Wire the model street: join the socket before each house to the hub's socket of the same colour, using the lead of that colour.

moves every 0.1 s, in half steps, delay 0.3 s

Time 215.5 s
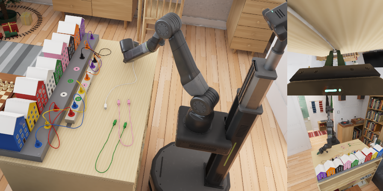C544 R515774633533564569410500544012e545674548

hold
R501484498
R501466496
R497440486500500502500
R490420476503500505500
R479408452506500517500
R467412430510502533500
R457428411511504549500
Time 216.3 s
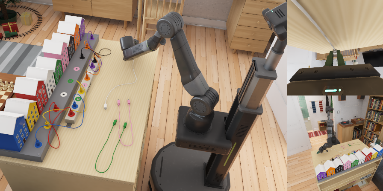C544 R515767632533564569410499544012e547671545

R450448401509506564500
R445462396503508575500
R443470394494510581500
R440476393484510582500
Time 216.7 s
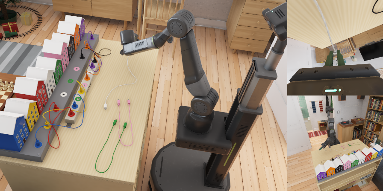C544 R508749618519566573413476544012e558660532

R440480391473510580500
R438482391464512574500
R436484394455514570500
R432486395447514562500
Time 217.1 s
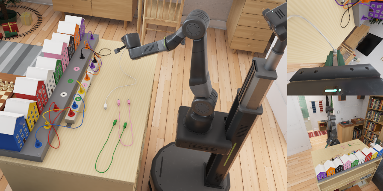C544 R495743596486569571443436551012e572653519

R430488395441514555500
R423492399437516546500
R413500409435516538500
R401520437436514527500
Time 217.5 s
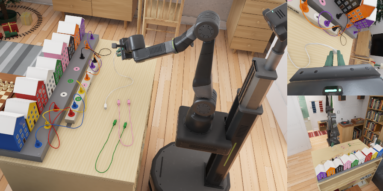C544 R482739573455573552484436575012e581651513

R396540469442512517500
R407564507457510508500
R427580538470508505500
R448580551484504502500
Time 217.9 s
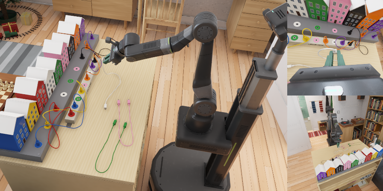C544 R464739555439575524508475597012e576652512

R466568549494502501500
R483546535
R495524522
R500508508
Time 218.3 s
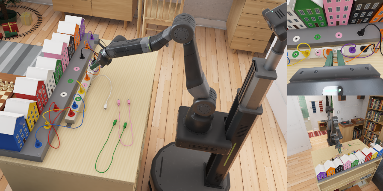C544 R447755560437577509514499599012e555660520

hold
hold
hold
hold
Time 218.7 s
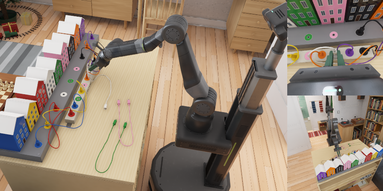C544 R445762565436576509514500599012e549663523

hold
hold
R500500500
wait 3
R500498500497500495500
R499498502496500491500
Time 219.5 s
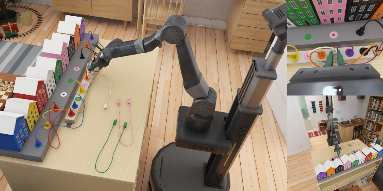C544 R445762565436577510514500599012e549663523

R499504502
R500510500500500498500
R501510498
R502510500
R502514500
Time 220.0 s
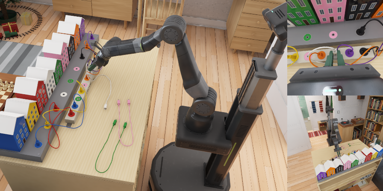C544 R444762566440579508514501599012e548664524

R502522500
R502532500
R502542500
R502544500
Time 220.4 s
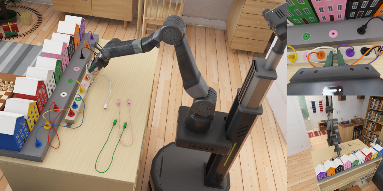C544 R444764566439579508514501599012e547665524

R500540500
R498508500
R498496500
R498494500
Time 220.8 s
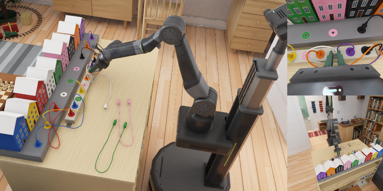C544 R445767566438578508514501599012e546665525

hold
hold
R498494500500500502512
R498496500
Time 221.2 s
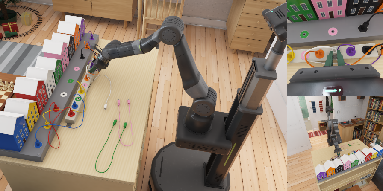C544 R444767566441580508514501599012e546665524

hold
hold
hold
hold
R506492499
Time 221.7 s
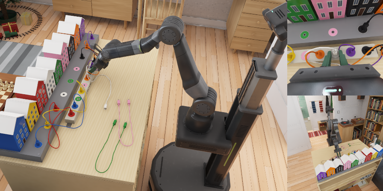C544 R444766566441580508514501599024e546665524

R514482499
R530466487500502500500
R548452468500508498500
R552454451498520490500
R543474439494534483500
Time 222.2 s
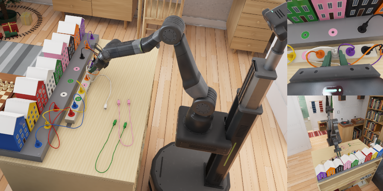C544 R445765566440580508514501599024e547664524

R534488433493546479500
R532492427490554474500
R535494420482566465500
R534496416470572460500
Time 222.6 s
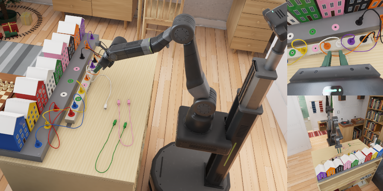C544 R455757557447584514528502596024e557658517

R532498417459572458500
R531498421450568460500
R528498426440562465500
R527500430433558468500
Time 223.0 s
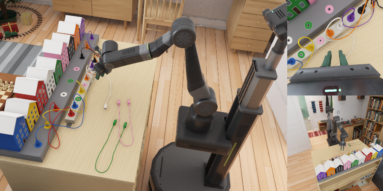C544 R462756540477595520568501573024e555659510

R525506433426552474500
R522512435419542480500
R519518442416530485500
R513526452426520491500
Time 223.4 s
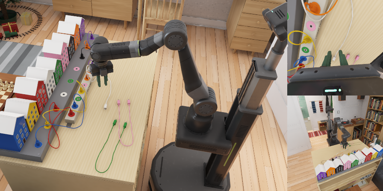C544 R468756524505599484594500534024e548663512

R506534464447510494500
R503530477469504499500
R502518489
R503506495496500501500
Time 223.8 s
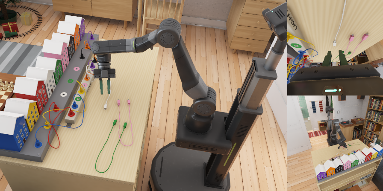C544 R472760512508574434599500511024e542667521

hold
hold
R500498500
hold
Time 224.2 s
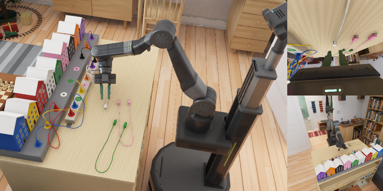C544 R472765509507565424600500510024e538671524

hold
R503506495500506500500
R504514491500510500500
R503528485500516500500
R501536479500520500500
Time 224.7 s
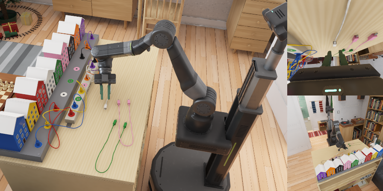C544 R472765509507564424600500509024e538671524

R502534483500514500500
R502522489
R501512496
hold
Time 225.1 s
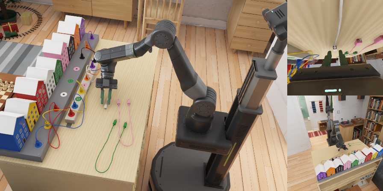C544 R472771505498564423600500497024e538670524

hold
R502498500500500500476
hold
hold
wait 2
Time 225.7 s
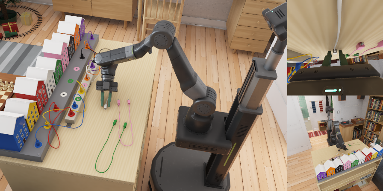C544 R472774504498564423600500497024e537671523

hold
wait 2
R502484500502500501500
R502468500506500501500
R503450497529496500500
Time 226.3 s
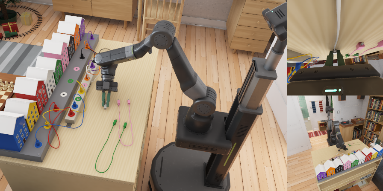C544 R472774504498564423600500497012e537671523

R501438498553488500500
R499430496573478504500
R491428498579468506500
R478432501579458512500
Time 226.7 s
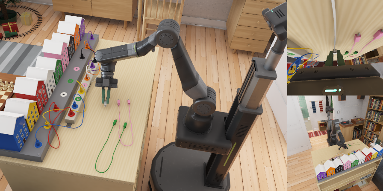C544 R472766504499574433600500499012e542667520

R464440506574450518500
R449454510569444525500
R433468513564440530500
R422484516555436534500
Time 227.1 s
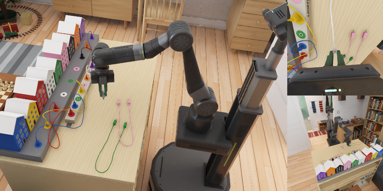C544 R469752505504599483597501525012e553660506

R414494518548432538500
R408500519538426540500
R402504521530422540500
R394514522520422534500
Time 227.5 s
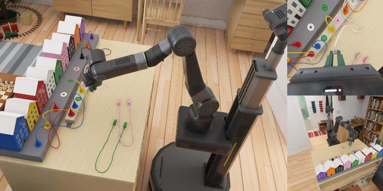C544 R454746507479595523576501564012e553660498

R392526521511430528500
R404540520504452518500
R428548517502474508500
R455540510
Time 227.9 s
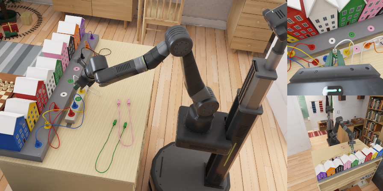C544 R433748511443580519531500595012e550662499

R479524505500498502500
R494510501
hold
hold
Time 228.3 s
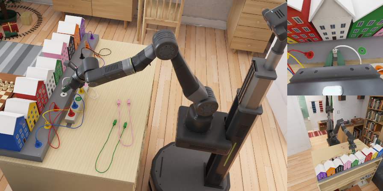C544 R419757514437577509514500599012e538669501

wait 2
R502504501
R502508501
R502512501
R502512501
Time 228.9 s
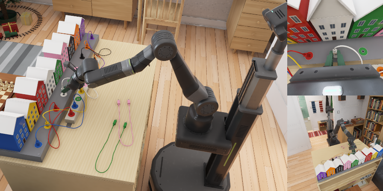C544 R418758514436577509514500599012e537670501

R502516500
R502520500
R502528500
R502532501
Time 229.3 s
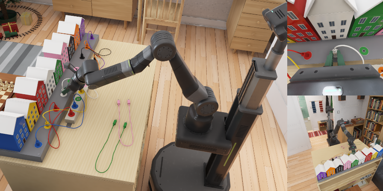C544 R418760514436577509514500599012e536671501

R502532501
R500526502
R502510501
R502500501
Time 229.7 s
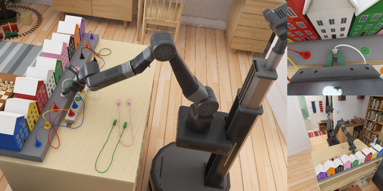C544 R418762514435575509514500599012e535671501

R502496500
hold
hold
hold
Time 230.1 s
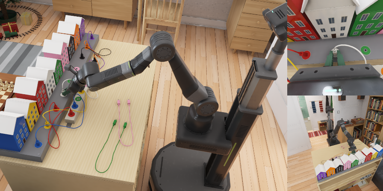C544 R418762514436576509514500599012e535671501

R502496501
R502494501
hold
hold
R502494501500500500512
R502496501
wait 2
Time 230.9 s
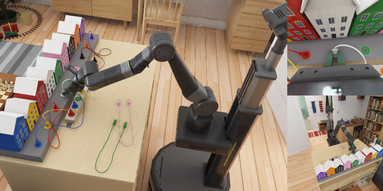C544 R418762514437577509514500599012e535671501

hold
hold
R506496499
R516484498
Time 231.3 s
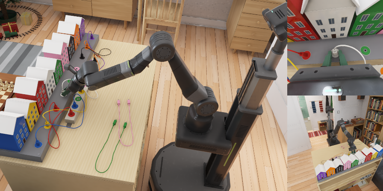C544 R418762514437577509514500599024e535671501

R536468496500496500500
R560454492500492498500
R578456492501480494500
R585472493501462487500
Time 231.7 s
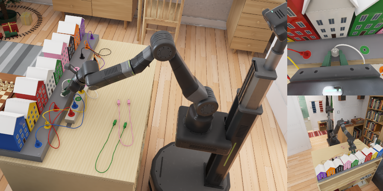C544 R419760514437577509514500599024e537670501

R585486493502448481500
R586492490504434474500
R590494489509422467500
R590496489516418463500
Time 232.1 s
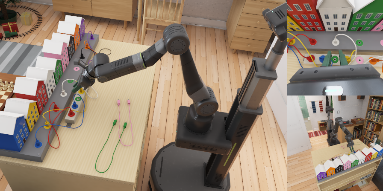C544 R434753513439579500499499600024e550661503

R588498490522418462500
R584498491532422460500
R580498492540426462500
R576498493550428466500
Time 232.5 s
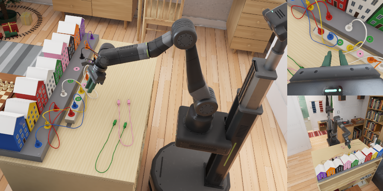C544 R452751510464591480449498586024e557658507

R574498493555430473500
R572502493561436478500
R571508496568440484500
R566520501574450491500
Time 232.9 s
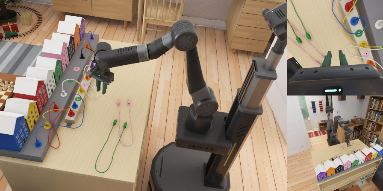C544 R469751509497600497411499546024e557658503

R559534507579462496500
R540546515570474500500
R521552520554486504500
R508542519530496503500
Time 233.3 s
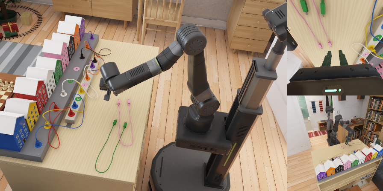C544 R484753508501589545400499503024e563656494

R503524512511500502500
R502508508502500500500
R503502503
hold
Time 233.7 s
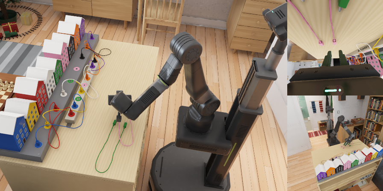C544 R489763511492565576400500490024e556661485

hold
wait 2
R500500502
hold
R500500502
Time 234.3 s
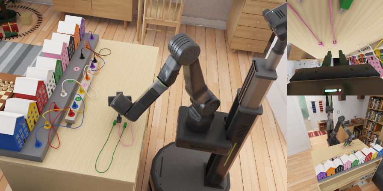C544 R489764511493564576400500490024e555662485

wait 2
R501508504
R502518508
R501530514
R500536518
R500532516
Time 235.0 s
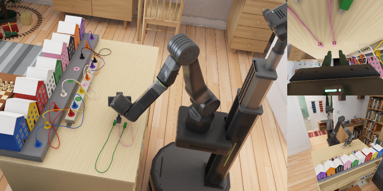C544 R489766512493564576401500490024e554662485

R500522510
R501510506
hold
R502500501
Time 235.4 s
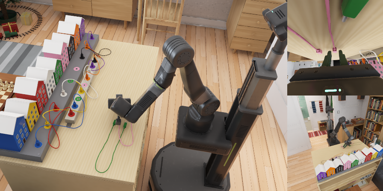C544 R489773515493564576400500490024e550665484

R502500500500500500476
hold
hold
R502498501
hold
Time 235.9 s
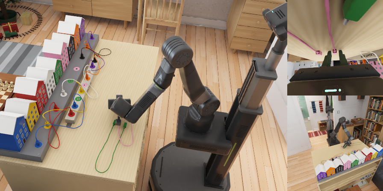C544 R489774515493564576400500490024e549665484

hold
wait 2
R502484501
R502464500
R502434491499500502500
